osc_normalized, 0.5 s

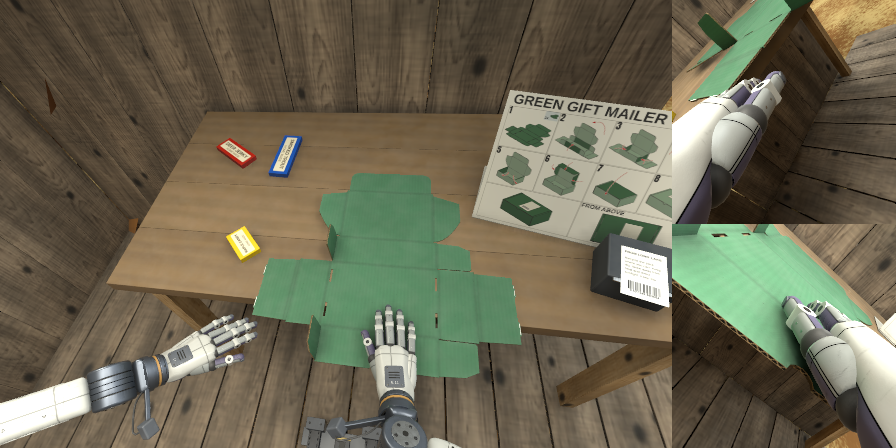R 478 -134 749, 38 4 -93, 92 11 38, 31, tips 55 104 75, 26 144 95, 5 155 100, -18 145 96, -40 122 86. L 428 220 741, 21 -22 -95, -68 67 -31, 29, tips 55 -104 74, 27 -143 97, 4 -153 102, -17 -141 102, -40 -123 85. Base. Camera 256 -143 1533, 58 18 -80, 16 -98 -10

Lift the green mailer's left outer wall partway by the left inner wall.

[0.000, 0.000, 0.000, 0.000, 0.000, 0.000, 0.69, 0.000, 0.000, 0.000, 0.001, -0.008, 0.012, -0.006, -0.017, 0.012, 0.001, 0.000, 0.007, 0.006, 0.004, -0.004, 0.148, -0.079, 0.194, 0.006, 0.002, -0.001, 0.40, 0.000, 0.000, 0.000, 0.000, 0.000, 0.000, 0.000, 0.000, 0.000, 0.002, 0.026, 0.026, 0.000, 0.000, 0.000, 0.000, 0.000, 0.000]
